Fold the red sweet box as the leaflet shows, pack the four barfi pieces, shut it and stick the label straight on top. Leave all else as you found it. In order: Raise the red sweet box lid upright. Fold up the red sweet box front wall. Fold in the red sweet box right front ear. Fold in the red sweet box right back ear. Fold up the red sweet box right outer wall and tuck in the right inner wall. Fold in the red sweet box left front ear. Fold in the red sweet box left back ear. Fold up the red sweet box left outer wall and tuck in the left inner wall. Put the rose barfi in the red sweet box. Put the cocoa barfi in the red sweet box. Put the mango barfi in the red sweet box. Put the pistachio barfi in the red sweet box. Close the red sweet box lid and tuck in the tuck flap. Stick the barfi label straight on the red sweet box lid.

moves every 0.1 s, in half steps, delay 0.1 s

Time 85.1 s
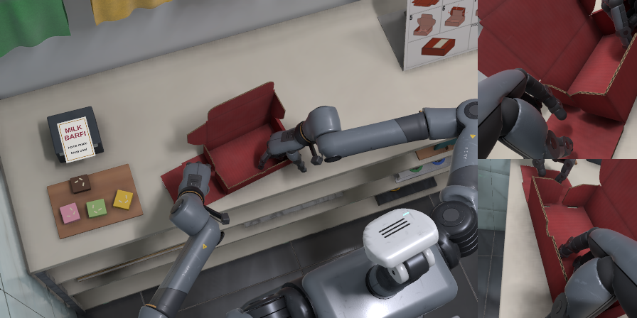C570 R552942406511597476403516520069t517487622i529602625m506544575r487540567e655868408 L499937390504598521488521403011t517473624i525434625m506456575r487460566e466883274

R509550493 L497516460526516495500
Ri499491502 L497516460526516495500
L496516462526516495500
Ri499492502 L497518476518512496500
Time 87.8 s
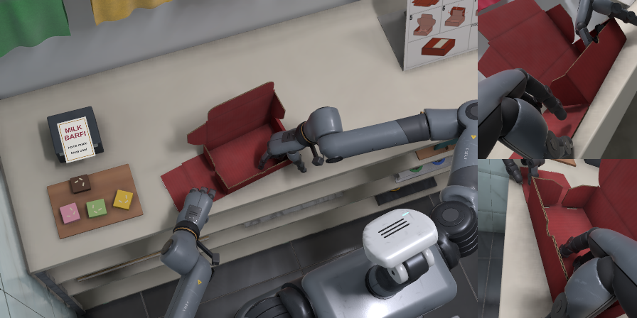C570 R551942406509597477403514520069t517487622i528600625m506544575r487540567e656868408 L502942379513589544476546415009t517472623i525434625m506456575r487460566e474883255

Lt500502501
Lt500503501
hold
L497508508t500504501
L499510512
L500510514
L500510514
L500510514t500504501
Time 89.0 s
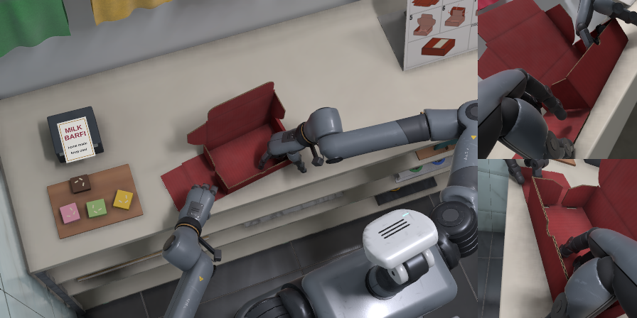C570 R551942406509597477403514521069t517487622i528600625m506544575r487540567e656868408 L503941381513589544475545414013t516475624i525434625m506456575r487460566e474885257

Lt501499500
R511550487 L497510510t501498500
R510550485 L497508512t501496500
L497504512t501495500
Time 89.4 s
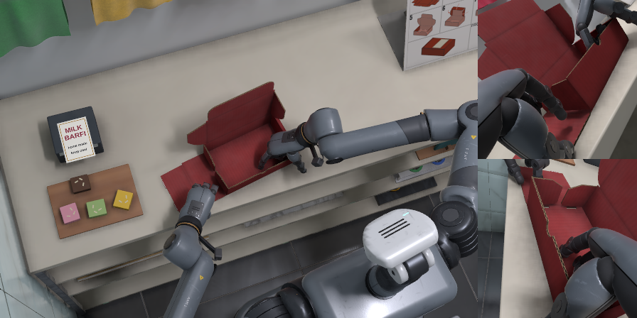C570 R551942406509597477403514522069t517487622i528600625m506544575r487540567e656868408 L503941382513589543475545414016t516478624i525434625m506456575r487460566e473885258

L497502510502500498500t501493500
L497498510t502492500
R512550484 L499494510t502490499
L499490510498500500500t502488499
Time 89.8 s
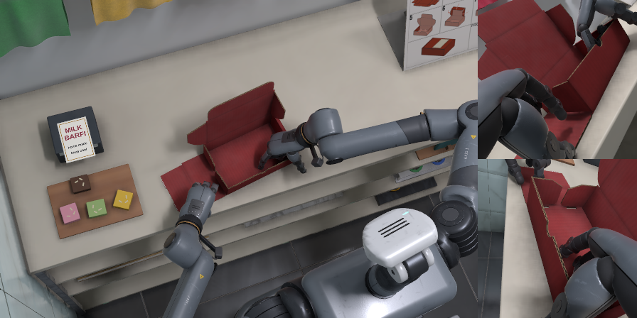C570 R551942406509597477403514522069t517487622i528600625m506544575r487540567e657868408 L503940382513589543476545414018t516480625i525434625m506456575r487460566e473885258

L499490512494500501500t502486498
L502488514492500501500t502485497
L504486514492500501500t502484497
L506484515490500501500t502483496
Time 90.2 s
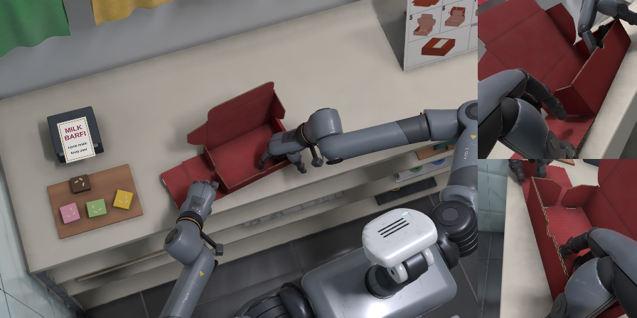C570 R551942406509597477403514522069t517487622i528600625m506544575r487540567e657868408 L503938383512591539475541412018t516480625i525434625m506456575r487460566e471882260

R512550486 L508484517488500503500t503482496
L508484519488500503500t503481496
L510482519486502502500t504481495
R512550486 L513484521486502502500t504480495
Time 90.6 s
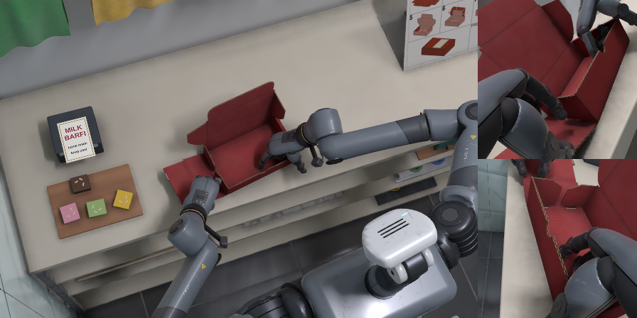C570 R551942406509597477403514522069t517487622i528600625m506544575r487540567e657868408 L505935383509595531475532409016t516479624i525434625m506456575r487460566e467877265

L513488521488500503500t504480495
R513550488 L513490521488500503500t504480495
L515492524486500502500t504480495
R513550490 L512496515490500501500
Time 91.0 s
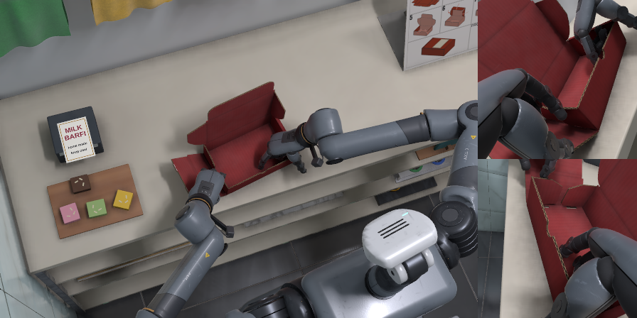C570 R551942406509597477403514522069t517487622i528600625m506544575r487540567e656868408 L507932384506597521473522406014t516476624i525434625m506456575r487460566e464873272

R513550492 L505502495t503481495
R513550494 L496508480506500497500
L489510475515498494500t499502501
L487508471521496493500t497513504
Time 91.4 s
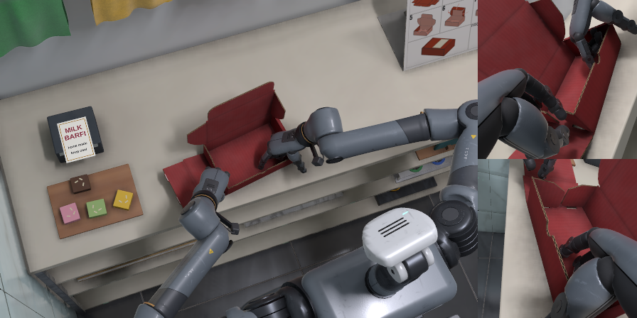C570 R551942406509597477403514521069t517487622i529601625m506544575r487540567e657868408 L509930383505598517473518405000t520458619i525434625m506456575r487460566e463871272

L489510473523496491500t497515504
R513550492 L486510480513492494500
L477510489496486500500
L474508499486482502500
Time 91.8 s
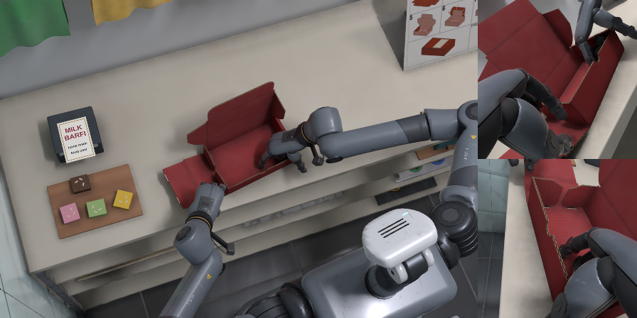C570 R551942406509597477403514521069t517487622i529601625m506544575r487540567e657868408 L507931377508595531479533408009t517471623i525434625m506456575r487460566e469873258

L474508503482482502500e489486513
L476508501480482502500e486482520
L474508499480482502500
L478506501484486502500
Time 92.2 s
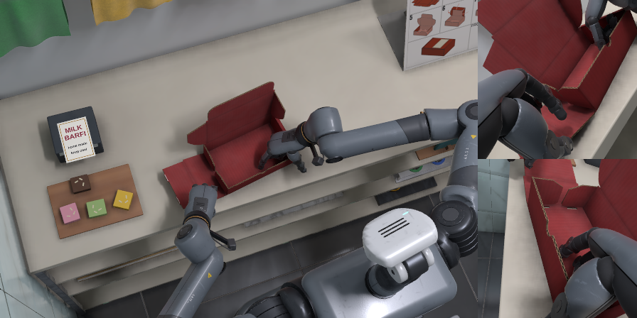C570 R551942406509597477403514521069t517487622i528600625m506544575r487540567e656868408 L502932375503598521491521403011t517473624i525434625m506456575r487460566e468871260

hold
R513550492 L495504505
hold
hold
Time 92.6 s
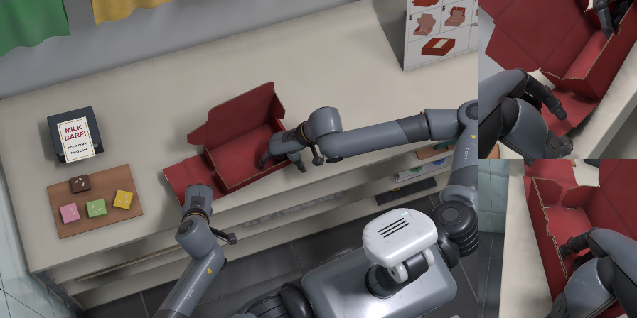C570 R551942406509597477403514521069t517487622i528600625m506544575r487540567e657868408 L500933374501599514496514401011t517473624i525434625m506456575r487460566e467869262

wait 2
L489506511502484498500t500505500i500495500
L484508516504468500500t500511500i501490500
L480510514506462499500t500516500i501485500
L479510513506464499500t500518500i502483500
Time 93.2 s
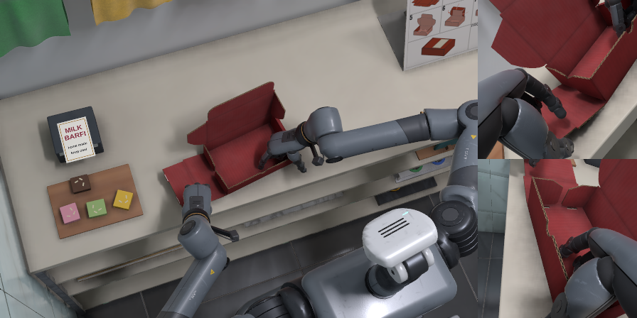C570 R551942406509597477403514520069t517487622i528600625m506544575r487540567e656868408 L499933375500599515505515401014t517475624i525432625m506456575r487460566e469876261

L479508509504464502500t500518500i502482500
L481508508506466501500t500518500i502482500
L483512508516476502500t500518499i501483499
L485514506527486505500t500514498i501487498e546536462
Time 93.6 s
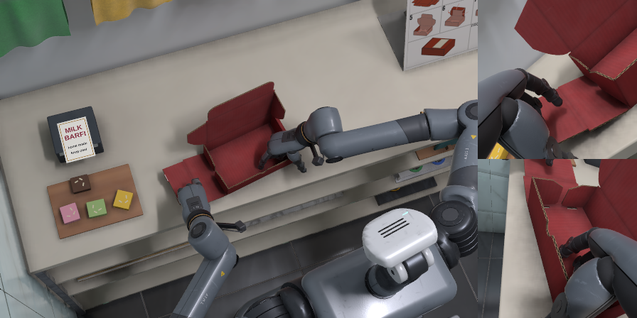C570 R551942406509597477403514521069t517487622i528600625m506544575r487540567e656868408 L494934377494598520534521408050t517499624i528407626m506456575r487460566e475890260

L484514502533492506500
L486514502533494506500
L486514502533494506500
L486512502533494508500
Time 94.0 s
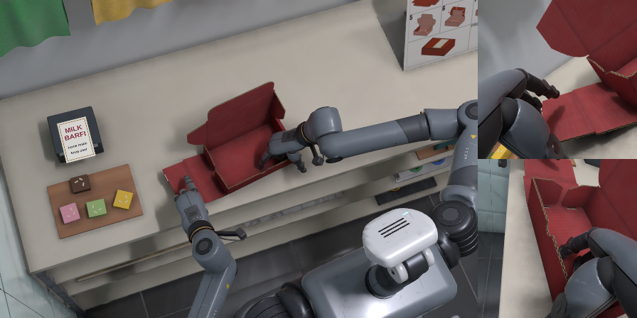C570 R551942406509597477403514520069t517487622i528600625m506544575r487540567e656868408 L491935377488590541541542419070t517513622i529395624m506456575r487460566e487898251

L486512502533494508500
L484514504531496504500e631558485
L478514515524496497500e598550509
L469510528517498490500e551538526
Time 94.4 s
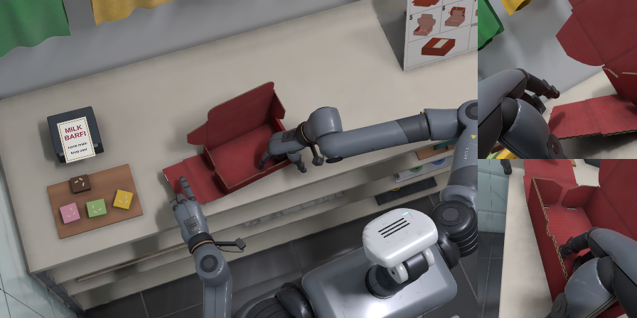C570 R551942406509597477403514521069t517487622i529601625m506544575r487540567e656868408 L488936377481577561542563434072t517515621i529395624m506456575r487460566e511910245

L470492532514498486500t500496502e513522523
L475470531514494482500t500491504e490508515
L484450532512490478500t500490504
L493448529503488473500t500493503
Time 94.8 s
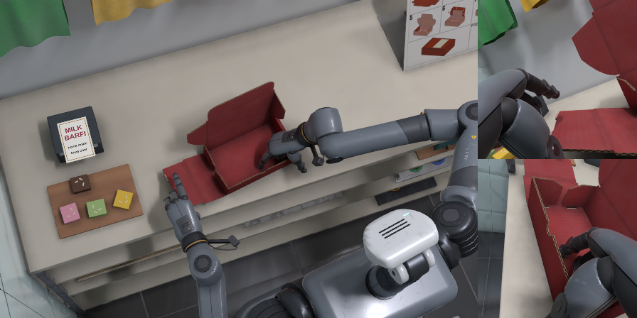C570 R551942406509597477403514521069t517487622i529601625m506544575r487540567e656868408 L485934379486573567549563440079t516521618i529395624m506456575r487460566e512912247

L501458528494488470500t500498501
L504468534491488471500
L509478543489490473500t501493503
L514488551487494473500t501491504e449508566
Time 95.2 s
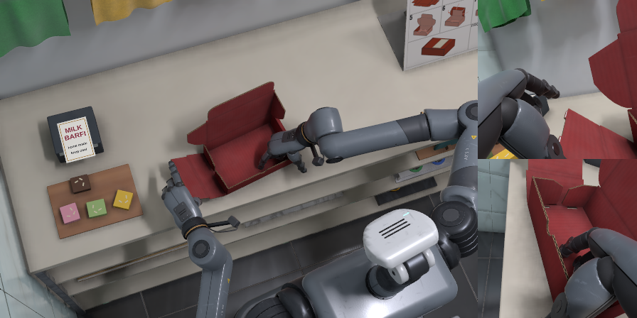C570 R551942406509597477403514521069t517487622i529601625m506544575r487540567e656868408 L486922385497575566568550446076t516519619i529395624m506456575r487460566e499909253

L519500556483498476500t503489504e452508574
L521510556481500478500t505487505e465510575
L513510539488500487500t504490504e482508548
Lt503495502
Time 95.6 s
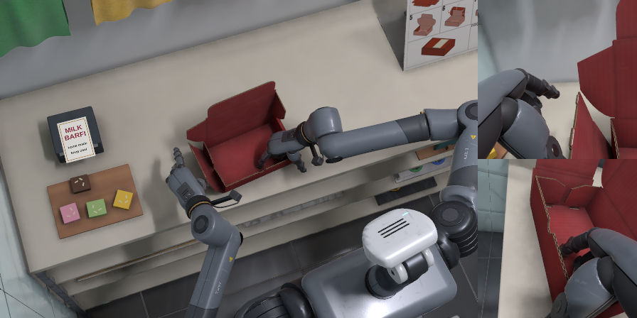C570 R551942407509597477403514521070t517487622i529603624m506544575r487540567e656868408 L491921395511581557576530443068t516511622i529395624m506456575r487460566e489911267

Lt503498501
Lt502501500
L497504506498500498500t501503499
Lt501504499
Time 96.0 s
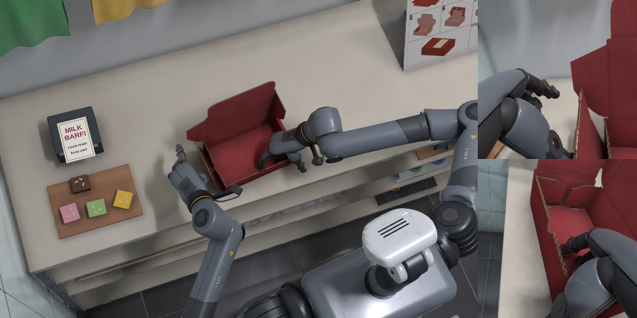C570 R551942407509597477403514521070t517487622i529603624m506544575r487540567e657868408 L492922396512582556576528442063t518506624i529395624m506456575r487460566e488911269

Lt501505499
L501502512498502498500t501506499
R515548492 L514490533492510497500t500506498
R515548494 L524482548486512500500
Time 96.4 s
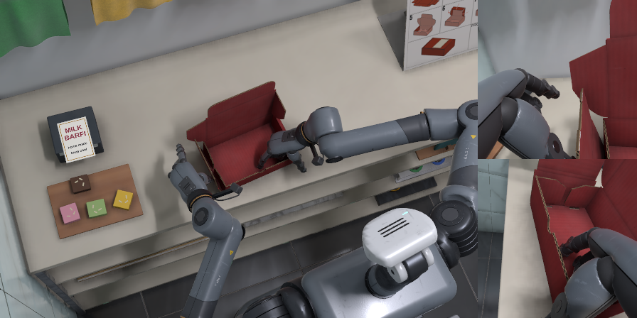C570 R551942407509597477403514521070t517487622i529603624m506544575r487540567e657868408 L492921397513583555576527441067t518510623i529395624m506456575r487460566e488911270

L525482537487500510500t501503499
L525488521492486517500
L534490516497482523500
L540496517495484525500i500501501e513516561
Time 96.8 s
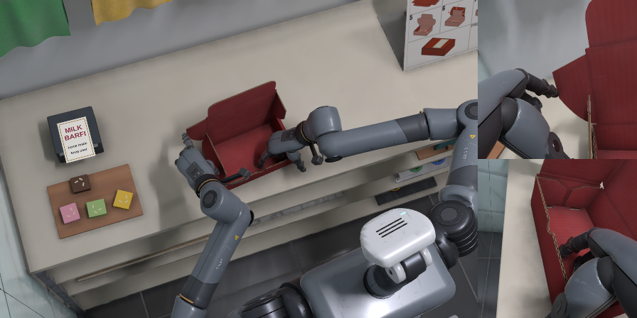C570 R551942407509597477403514521069t517487622i529602624m506544575r487540567e657868408 L496918402507588547575526440072t517514621i529394623m506456575r487460566e485913284

L541504519495486525500t501500500e513512561
R515550490 L540512517495488523500
Rt499500500 L538520516496490519500i499506502
L534528516496494517500t502503499i499508503
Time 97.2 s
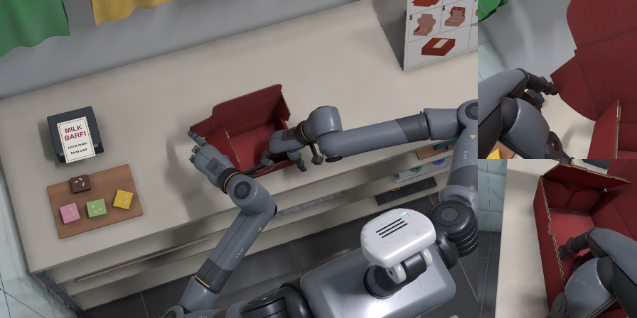C570 R551942407509597477403514522069t518487622i528599625m506544575r487540567e657868408 L502918403485589543578537450072t516512622i530389621m506456575r487460566e489916296

L528542515495500513500i499512505
Rt498501500 L522550514495504509500i498516506
L503534508t502503499i500503501
Li500497499
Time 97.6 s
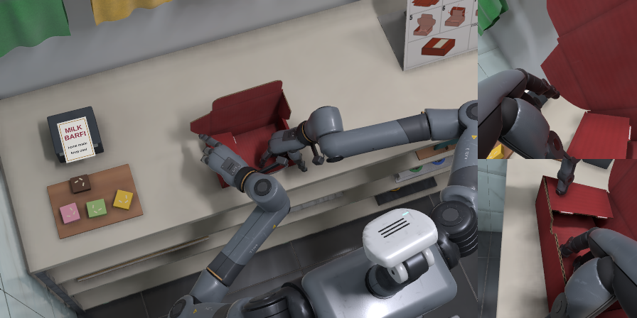C570 R552942407509597477403514522070t517487622i529602624m506544575r487540567e657868408 L508924405475588540577543453069t518513622i529398625m506456575r487460566e492918301

R509548491 L492508503t500501499
L492508503
Lt498500499
Lt497500499
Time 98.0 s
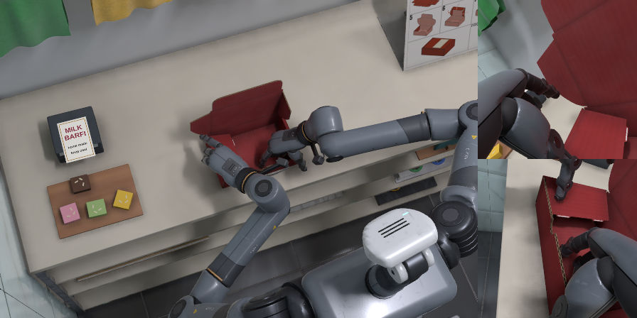C570 R552942407509597477403514521069t516487622i529601625m506544575r487540567e657868408 L508925405475588540576543452072t520514621i529395624m506456575r487460566e492918300

Rt500501500 L495512509498502502500t496502499
L497532523493512511500t495503498e487490508
L500546532488518520500e482486514
R511550489 L499538524487512524500
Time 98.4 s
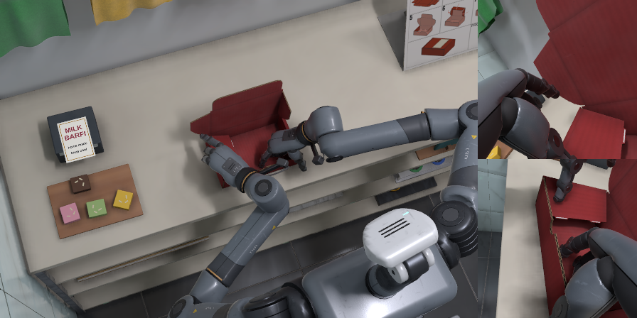C570 R552942407509597477403514521068t517488622i529601625m506544575r487540567e657868408 L508927407473588539573545449073t517516620i529395624m506456575r487460566e491917301

R513550488 L500524514489502525500t498500500
L499520510487500526500i500499500
L499520510487498526500
L499520510487498526500t499500500
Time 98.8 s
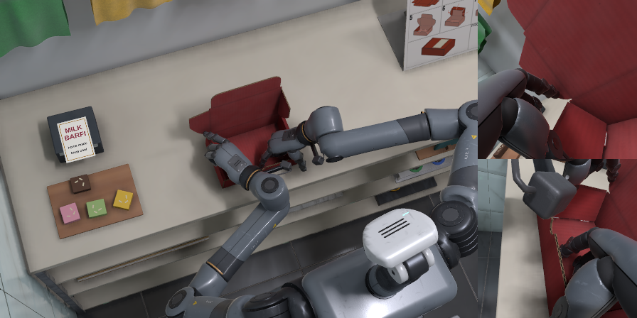C570 R552942407509597477403514522068t517488622i529601625m506544575r487540567e657868408 L508932409461586534563552442075t516518618i529395624m506456575r487460566e491916306

R513550490t500501499 L495520509486500522500
R517550492t501502500 L482520504491500513500t500499500i500498499
R521548493t501503501 L470520500t499500500i500497499
R522548495t500499501 L461518497e478488482
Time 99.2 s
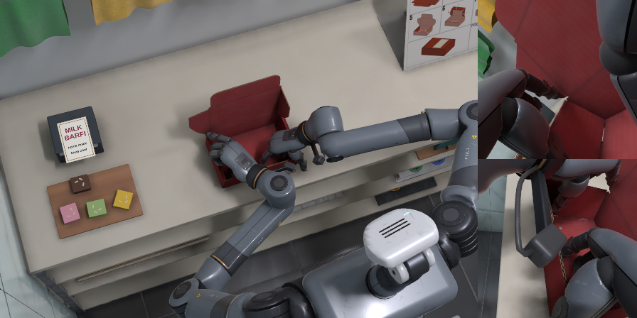C570 R552942407509597477403514521068t517489621i529603624m506544575r487540567e657868408 L509933409446580526555557439075t517519618i529397624m506456575r487460566e493916310

R518546498t500498500 L459518495t496498501i501495498
R516544498 L461520497t493497501
R518544500t500499500 L461522495i500496498
L463526494i500495498
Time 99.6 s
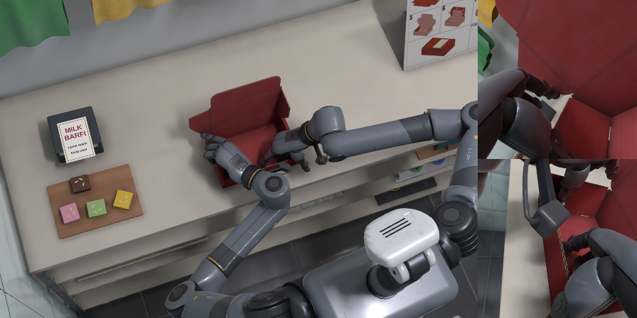C570 R554943407509597477403514520073t517487621i529609622m506544575r487541567e658868407 L505933408448581526557556439080t526524616i529397624m506456575r487460566e490915308

Rr500498500 L465532496t486493503
Rt499501500 L470536498t482492504i500494498
L474540499t482492504
R512544499 L480538500t479492503
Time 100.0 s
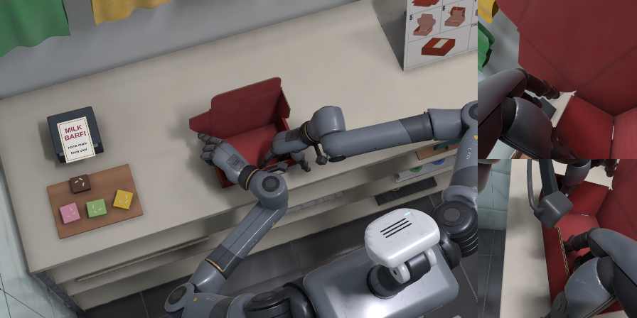C570 R554943407510597477403515520073t517487622i529610622m506544575r487542567e658868408 L504933407449582526558555440082t529525615i529395624m506456575r487460566e490915307

R510546497r500497499 L486534504t478492502
L495526509t477493501
R508546497t499502501 L497516510497506512500t479494500
R505546495 L495500509t481496500
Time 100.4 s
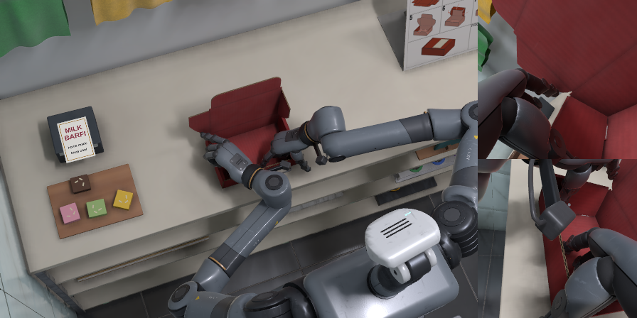C570 R554943407510597477403514520074t517486621i529609622m506544575r487541567e658868408 L507934408449583525559554440079t520520617i529393623m506456575r487460566e492916309

Rt499503501 L491482505501508506500i500499499
R509546495t499502500 L484452502505510493500i500498499e471484489
L478436499508512481500t492495500
L473442495511514477500t496495500i500499500
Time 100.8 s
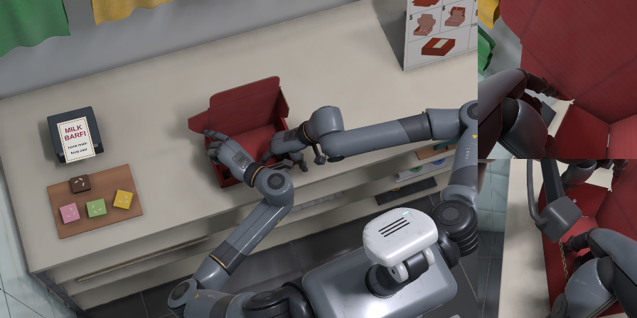C570 R553943407509597477403514520070t517489622i529607623m506544575r487539566e657868408 L507929408451583527558554440078t507520617i529393623m506456575r487460566e491915309

Rt500498500 L471460491511516477500t499495501i500501501
Rr500501500 L473484495508516481500i500503501
L478500499504514485500t509500503
L486506504501508492500t512500504
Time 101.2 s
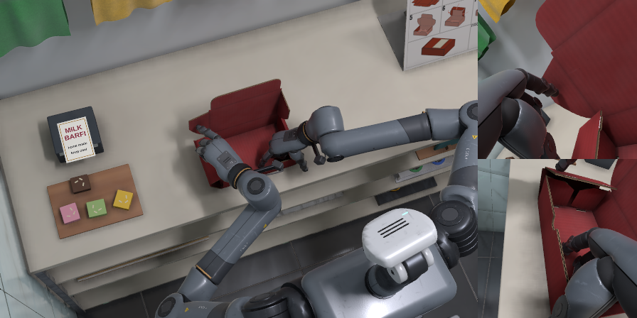C570 R552943407509597477403514520072t516487622i529606623m506544575r487539566e657868408 L503919407469587538561549437073t504515618i529393623m506456575r487460566e485912300

Lt509499503
Lt509498502
Rt501501500 Lt506498501
L495506505t505498501
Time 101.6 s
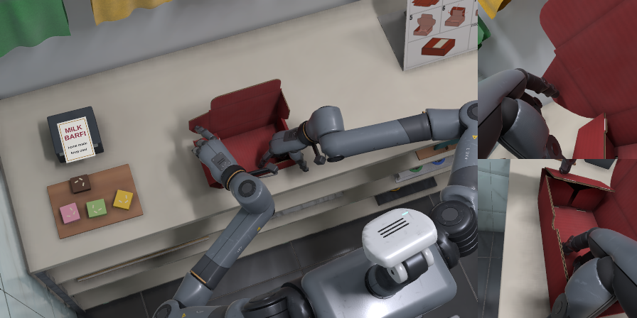C570 R553943407509597476403514520072t517486622i529607623m506544575r487540566e658868408 L502919406473588539560547436072t515514621i529395623m506456575r487460566e483912297

Lt503499500
L496504504
Lt501500500
Lt499501500
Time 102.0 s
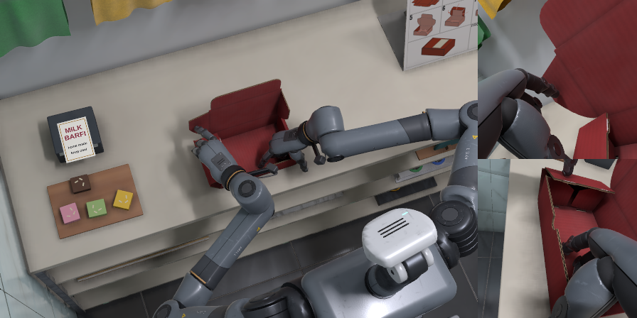C570 R552943407509597476403514520071t517488622i529606623m506544575r487540566e658868408 L502919406473588539560547436070t520512622i529394623m506456575r487460566e483912297

L497506506
L501508510500498500500t498501500
L508508515t498501500
L512516515500494498500t498500500
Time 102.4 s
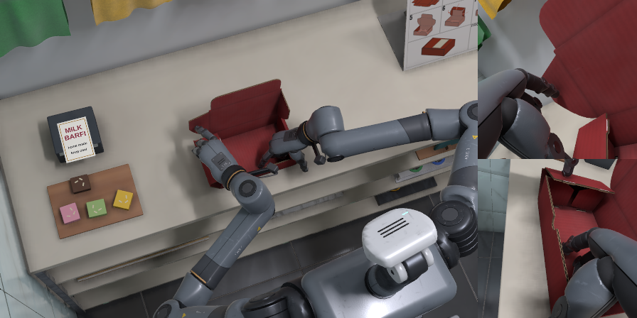C570 R552943407509597476403514520071t517488622i529606623m506544575r487540566e658868408 L502919406473588539560547436070t519512622i529394623m506456575r487460566e484912298

L514524512502492496500t499500500
L513526511504490496500
L511528509502490498500e515510510
L511536511502494498500e511508509
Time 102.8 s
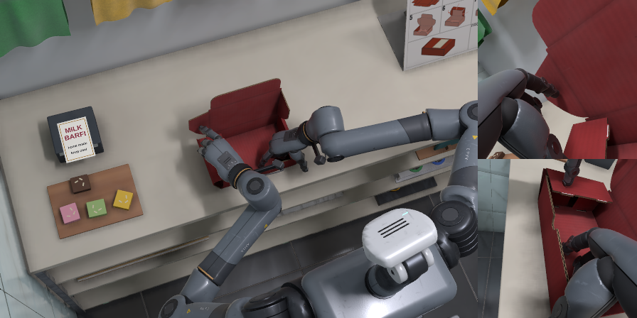C570 R553943407509597477403514520071t517488622i529607623m506544575r487540566e657868408 L505922408472588539565547440069t515511622i529395623m506456575r487460566e488915301

L509546511500494500500t504504499e513510505
L505546511t508506499
Lt511510498
Lt510511497
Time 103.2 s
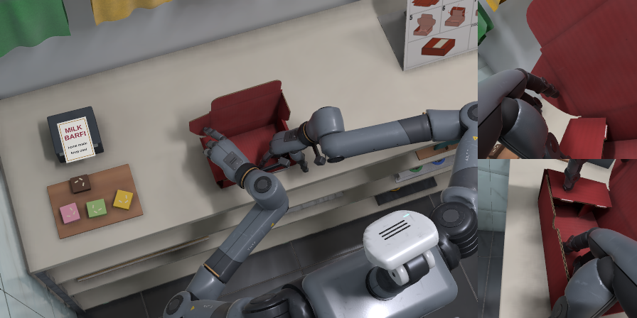C570 R553943407509597477403514521072t517488622i529608623m506544575r487540566e657868408 L508923408472588538568546443063t511506623i529395623m506456575r487460566e490916304

Lt511513496
Lt512514496
Lt512514496
Lt513515496
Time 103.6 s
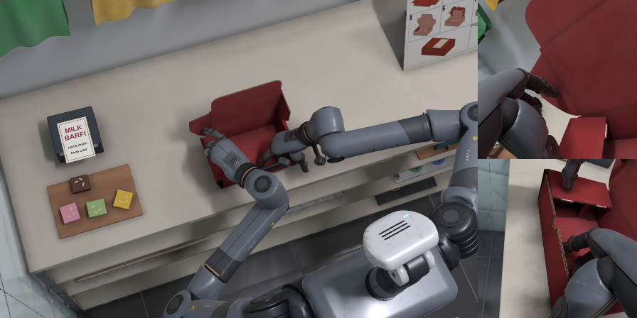C570 R553943407509597477403514521072t517488622i529608623m506544575r487540566e657868408 L508923408473589538568545442064t512507623i529395624m506456575r487460566e490916304

L493540511t509514495
hold
Rr500501501 Lt502510496
L487526506500500504500t500507497i500501500
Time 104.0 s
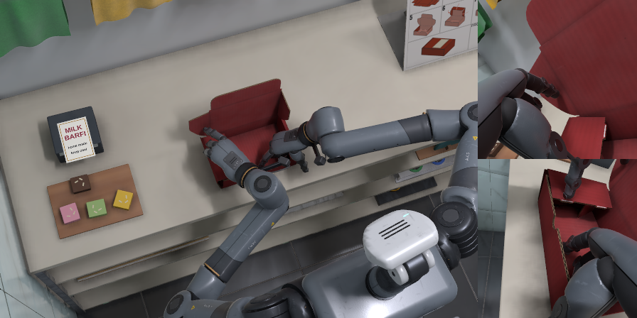C570 R553943407509597477403514521072t517488622i529607623m506544575r487540566e657868408 L509924408473588538568545443073t525516621i529395624m506456575r487460566e490916304

L478510501500502504500t496504498i500502500
L469496496503506506500t493502499i500503501
L467488490507508505500t491499500i500502500
Rr500499499 L455484481510510503500t492496502i500503501
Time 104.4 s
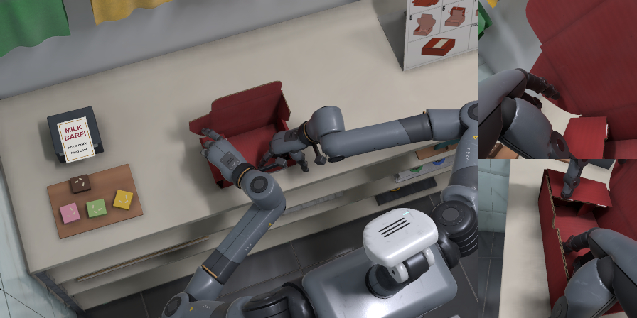C570 R553943407509597476403514520072t517488622i529608623m506544575r487541567e658868408 L507923408474589539568545442077t528522619i529398624m506456575r487460566e488915301

R511546495 L443484475514512496500t494495502i500499500
L436494473515512490500t495495502i500496500e461458412
L437512475513510488500t497495501i501495499e470456413
R514546496 L448528484511508489500t499496501
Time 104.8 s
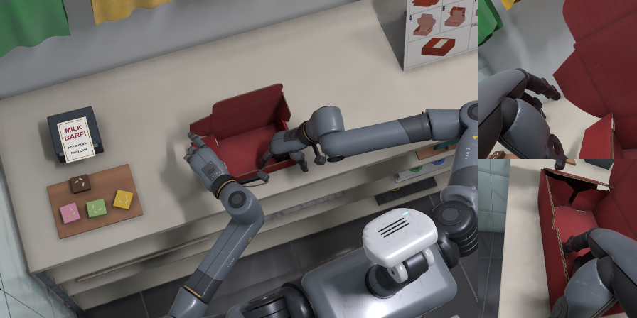C570 R552943407509597476403514520071t517488622i529607623m506544575r487540566e658868408 L496919402480585549564549441073t517517620i529398624m506456575r487460566e481909285

L465536494507506491500t501498501
L482532500505504493500
L490520503
hold
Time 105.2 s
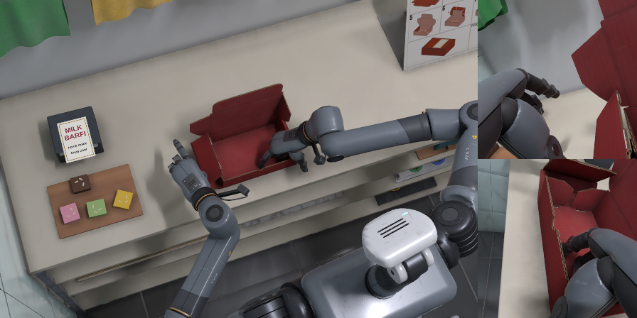C570 R552943407509597476403514520071t517488622i529606623m506544575r487540566e657868408 L488925399488582555565549441071t516513622i529395624m506456575r487460566e479904274

hold
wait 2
L497504506
L497504508
hold
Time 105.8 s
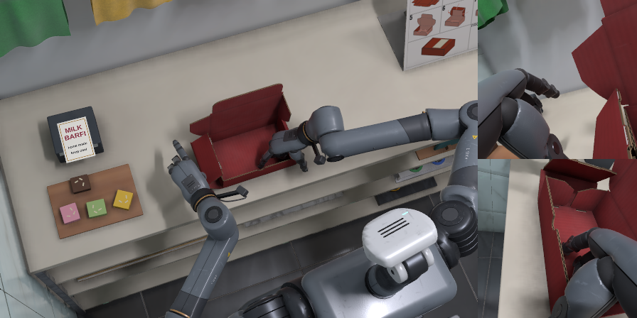C570 R552943407509597476403514520071t517488622i529606623m506544575r487540566e657868408 L488925399488582556565549441070t517513622i529395624m506456575r487460566e479904274

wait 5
Lt501500500
hold
L507502509498498500500
L524498515495496505500
L535496522493494509500
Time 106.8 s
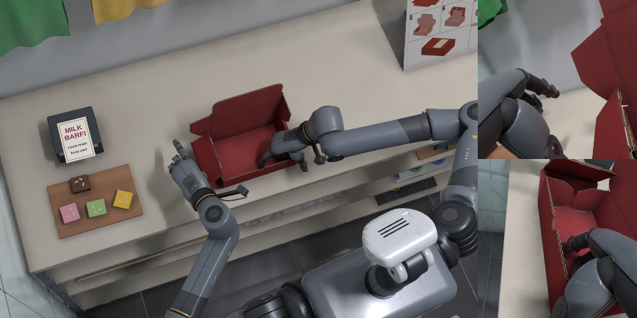C570 R552943407509597477403514520071t517488622i529606623m506544575r487540566e657868408 L489925399488582555565549442070t517512622i529395624m506456575r487460566e480905275

L535498524489492511500e509524555
L531502525488492514500t504502500
L527506523488490518500t505503499
L527506521488488520500t506503499
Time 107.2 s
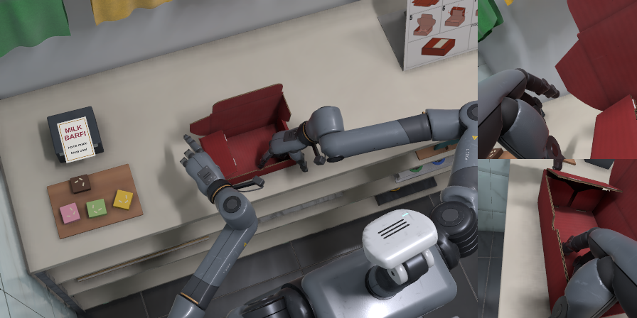C570 R552943407509597477403514520071t517488622i529606623m506544575r487540566e657868408 L496922402478585548563550441069t514511622i529395624m506456575r487460566e481909286

L527504523486488520500
L525506523486490522500t504503499
L527508523488490520500
L527514525490492517500t509504500
